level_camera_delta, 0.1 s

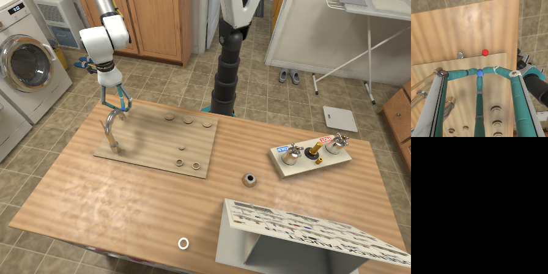R -318 642 601, 0 100 0, 76 0 65, 14, tips 0 -12 199, 13 7 199, -11 7 199. Base. Camera 698, 4 81 59, 100 -5 0

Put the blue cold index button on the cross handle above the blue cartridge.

R534471490500500500486t500510496i487491494m511493495 B500500500
